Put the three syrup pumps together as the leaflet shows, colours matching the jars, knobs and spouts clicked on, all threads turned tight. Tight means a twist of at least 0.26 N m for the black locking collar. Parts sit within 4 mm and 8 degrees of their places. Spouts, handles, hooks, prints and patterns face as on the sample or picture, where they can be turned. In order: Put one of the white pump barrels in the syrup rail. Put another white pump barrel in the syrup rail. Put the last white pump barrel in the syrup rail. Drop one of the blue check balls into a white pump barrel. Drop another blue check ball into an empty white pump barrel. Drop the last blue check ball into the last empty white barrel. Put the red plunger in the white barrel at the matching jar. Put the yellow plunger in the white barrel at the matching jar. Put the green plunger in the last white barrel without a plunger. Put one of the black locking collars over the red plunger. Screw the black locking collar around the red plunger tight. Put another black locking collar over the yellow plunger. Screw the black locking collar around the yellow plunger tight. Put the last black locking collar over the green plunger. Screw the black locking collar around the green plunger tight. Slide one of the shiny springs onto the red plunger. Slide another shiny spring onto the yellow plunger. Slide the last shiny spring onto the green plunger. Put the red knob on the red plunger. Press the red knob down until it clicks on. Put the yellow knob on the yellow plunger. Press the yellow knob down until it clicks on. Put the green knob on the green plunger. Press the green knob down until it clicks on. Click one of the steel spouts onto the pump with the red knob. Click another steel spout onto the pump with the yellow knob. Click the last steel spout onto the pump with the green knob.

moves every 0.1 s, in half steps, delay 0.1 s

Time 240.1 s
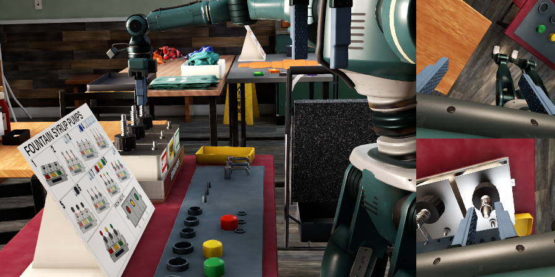C513 R452573699500600499509501600029e526511687 L534524464500600501475500597110e604479438

R528452432
R538484409
R543508398
R543518398
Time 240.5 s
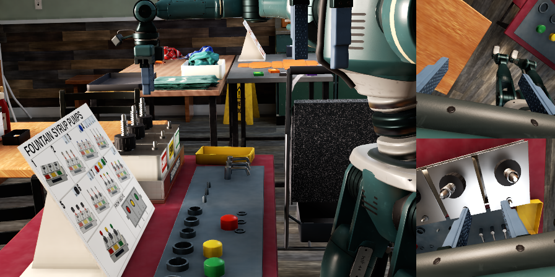C513 R460567681500600500509500600050e535511691 L534524464500600501475500597110e604479438

R543524398
R543530398
R541534399
R542536401
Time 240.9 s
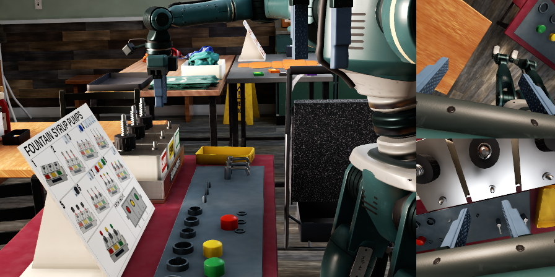C513 R470573659500600500509500600050e538511692 L534524464500600500475500597110e604479438

R542538401
R543538403
R541538404e465498486 Le500500500
R541540404500500500500
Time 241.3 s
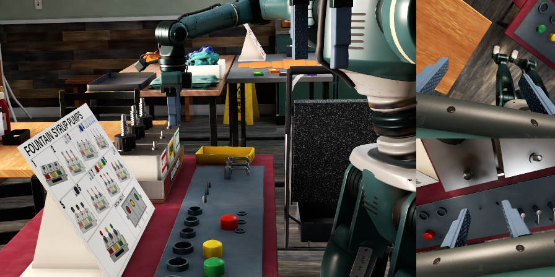C513 R480582638500600500509500600050e532512690 L534524464500600500475500597110e604479438

R539540404
R541542405
R541542405
R541542405e428512450
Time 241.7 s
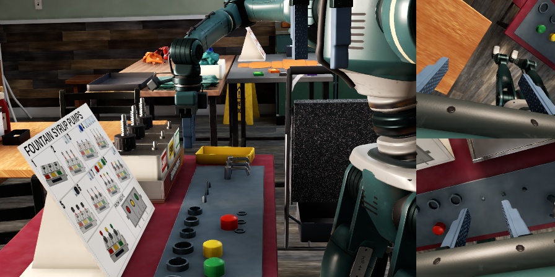C513 R489591617500600501509499600050e519514682 L534524464500600500475500597110e604479438

R539542406
R538542407
R539544406
R539542406
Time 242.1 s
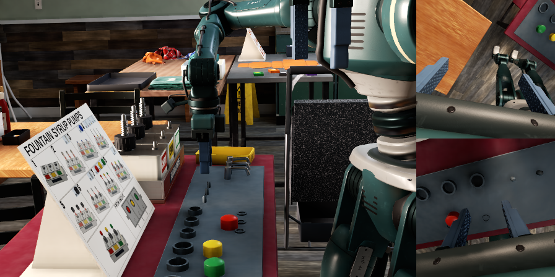C513 R498600596500600501509499600050e503519667 L534524464500600500475500597110e604479438

R538542407e443538404
R537540411
R528532432
R520522456
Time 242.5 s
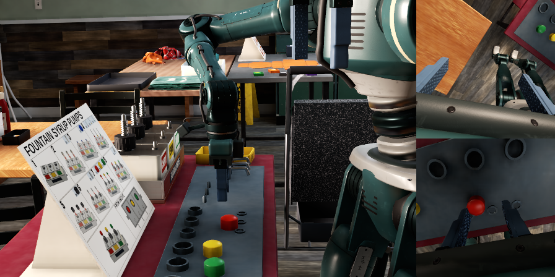C513 R506609578500600501509499600050e493528647 L534524464500600500475500597110e604479438

R509510479
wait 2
R500500500
R500502500
R500512500
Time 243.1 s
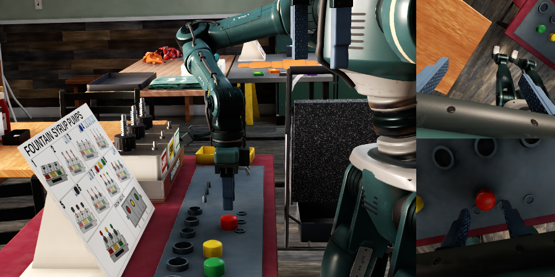C513 R508610575500600500509500600050e492530644 L534524464500600501475500597110e604479438

R498522501500498500500
R498532501
R500540500
R500536500
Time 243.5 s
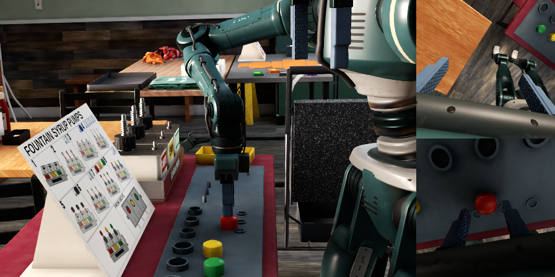C513 R507616575500600500508500600050e493534643 L534524464500600501475499597110e604479438

R501526502499500498460
R500514500497500499460e499500498
R500504500498500501460e497494497
R500498500501500502463e499498498
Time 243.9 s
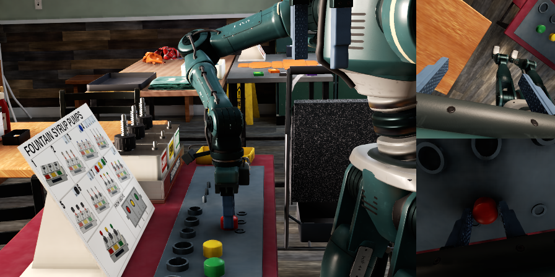C513 R507621575500600500509500600036e493535643 L534524464500600501475499597110e604479438

hold
R500500500
hold
hold
hold
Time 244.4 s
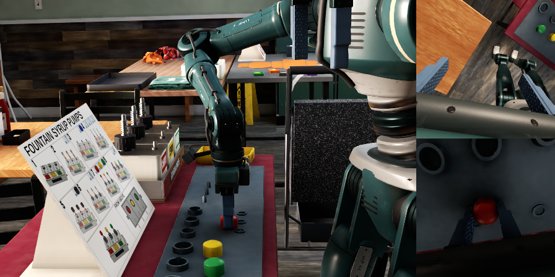C513 R507620575500600500508500600035e493535643 L534524464500600501475499597110e604479438

R497482503
R492460507
R477436524
R462422542
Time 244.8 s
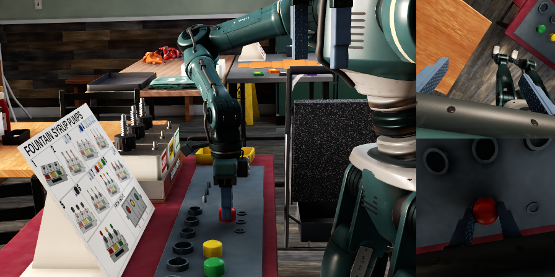C513 R505612578500600500508500600035e494530647 L534524464500600501475499597110e604479438

R452420554
R447424558
R444428562e531446561
R440432563e536454557
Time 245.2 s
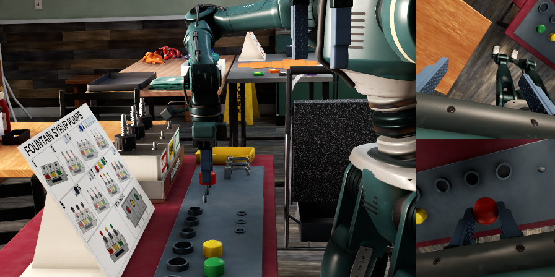C513 R493595590500600500508500600035e499517662 L534524464500600501475499597110e604479438

R439436566e540464555
R437438566e537468546
R436440569
R436442569
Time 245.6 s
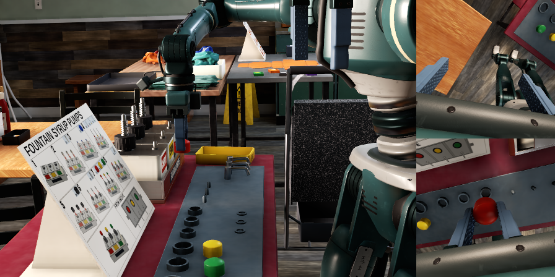C513 R479581605500600500508500600035e508510673 L534524464500600501475499597110e604479438

R435448571
R434452574
R432456575
R430462575
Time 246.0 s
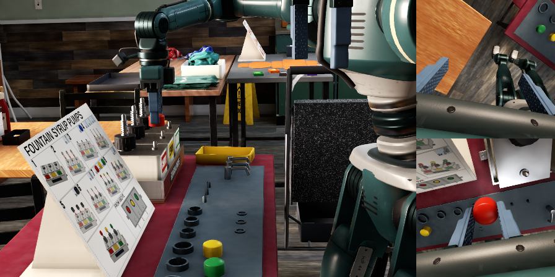C513 R464570621500600500508500600035e513508678 L534524464500600501475499597110e604479438

R426470577
R428478576e496486495
R438490568e493490494
R451502552
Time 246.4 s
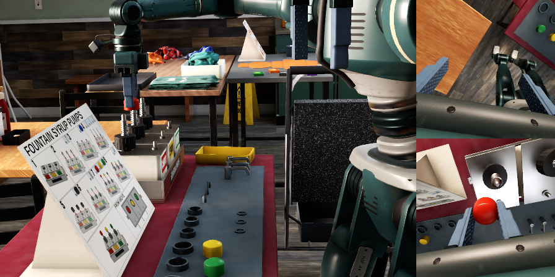C513 R449565637500600499508501600035e513506677 L534524464500600501475499597110e604479438

R475516529
R492520507
R500514500
hold
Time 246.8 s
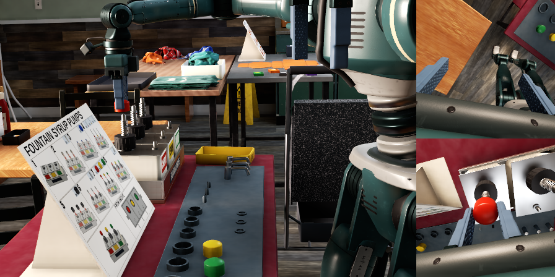C513 R445568640500600500508500600035e511507676 L534524464500600501475499597110e604479438

hold
hold
R502508499
R502516499500502500500
R502520499
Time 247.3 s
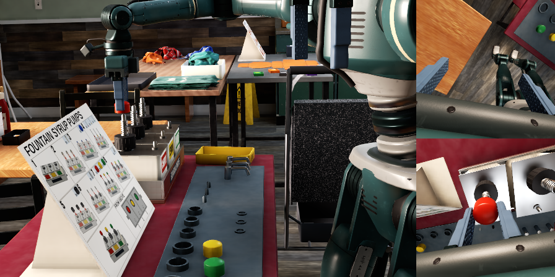C513 R446570640500600500508500600035e512508676 L534524464500600501475499597110e604479438

R502520499
hold
R500502500
hold
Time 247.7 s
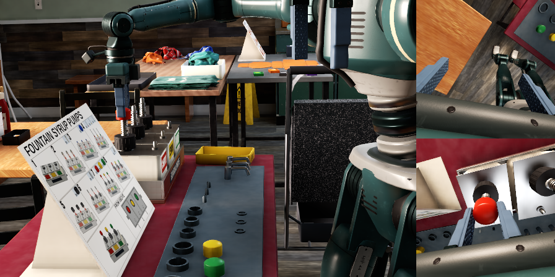C513 R446573640500600500509500600035e511509676 L534524464500600501475499597110e604479438

hold
R500500500500500500525
hold
hold
hold
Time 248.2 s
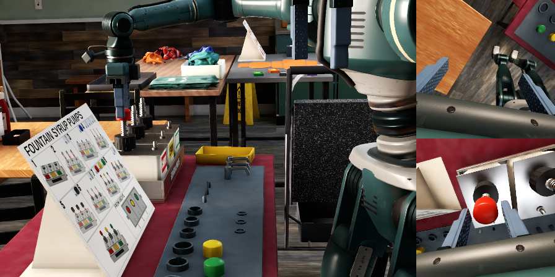C513 R446573640500600500509500600057e512509676 L534524464500600501475499597110e604479438

hold
hold
R500510500
R500526500
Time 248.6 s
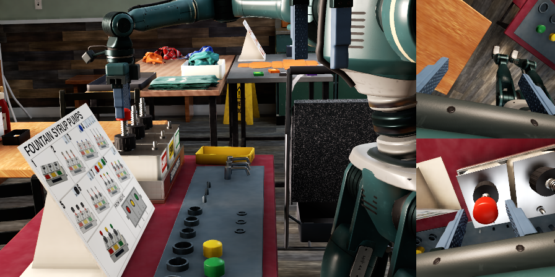C513 R446573640500600500509500600060e511509676 L534524464500600501475499597110e604479438

R500548500
R498570501
R500570500
R500548500
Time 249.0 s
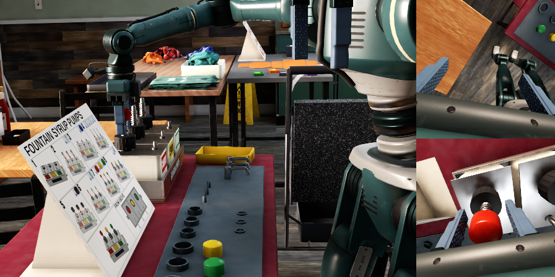C513 R446587640500600500509500600060e510513675 L534524464500600501475500597110e604479438

R500530500
R502524499
R502522499e494500496
R503532501
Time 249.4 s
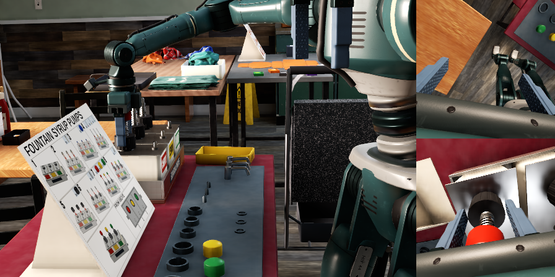C513 R446590640499600500509500600060e509514674 L535524464500600501475499597110e604479438

R503536503
hold
hold
R506538504
R506542504
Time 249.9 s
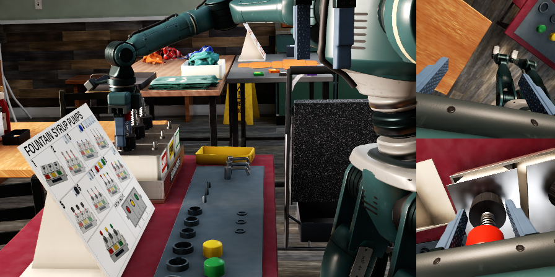C513 R445590639498600499509501600060e509514674 L535524463500600501475499597110e604479438

R506546504
R506548504
hold
R506548504
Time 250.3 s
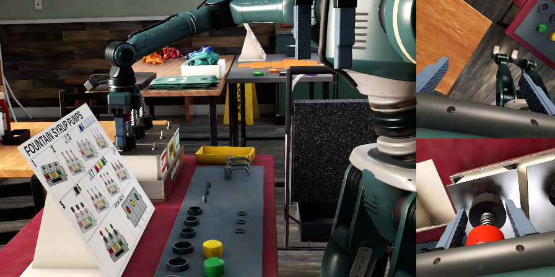C513 R445590639498600499509501600060e509514674 L535524463499600501475499597110e604479438

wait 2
R506534504
R506520504
R503504503
R503492501501500497486
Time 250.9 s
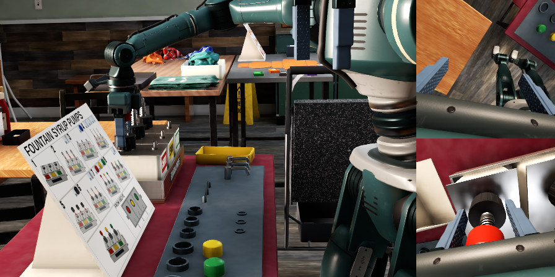C513 R446590640499600500509500600060e509514674 L535524464500600501475499597110e604479438

R500490500
hold
hold
R499496498498504501500
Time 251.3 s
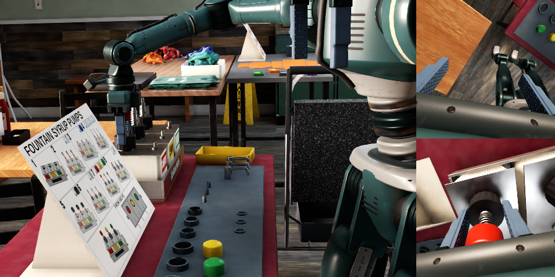C513 R446589640500600500509500600051e509514674 L534524464500600500475500597110e604479438

R499496498498522501493
R502496499500540500504
R502498499500534500500
hold
